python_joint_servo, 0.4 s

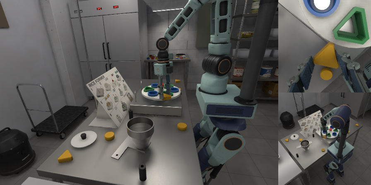R joints -29 -1 -22 140 4 44 38, 295 43 161, -6 5 -100, -56 -83 0, 51. Torso joints 397. Base. Camera 257 839 502, 22 -90 -38, -98 -21 -6
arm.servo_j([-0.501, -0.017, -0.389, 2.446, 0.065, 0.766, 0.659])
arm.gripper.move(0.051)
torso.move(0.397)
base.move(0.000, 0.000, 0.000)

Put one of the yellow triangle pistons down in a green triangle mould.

arm.servo_j([-0.384, -0.062, -0.500, 2.425, -0.007, 0.837, 0.429])
arm.gripper.move(0.041)
